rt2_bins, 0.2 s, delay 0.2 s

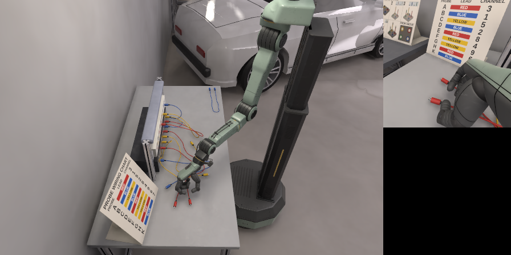R 353 587 860, -23 48 -85, 90 43 0, 13, tips 22 34 128, 23 79 131, 8 52 89, -14 49 79. Base. Camera 145 1252 1977, 20 -70 -68, -97 -26 -1

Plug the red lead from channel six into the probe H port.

0 125 134 113 128 128 128 226 128 128 128 128 128 128 128 128 128 128 128 128 128 128 128
